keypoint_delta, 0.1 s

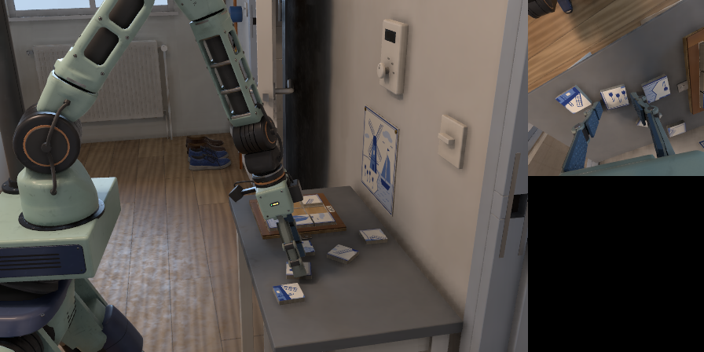R 58 594 1003, 29 96 -1, 5 -1 100, 64. Base. Camera 631, -1 38 93, 100 2 0

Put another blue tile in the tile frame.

R500508500501499500501499500 B500500500
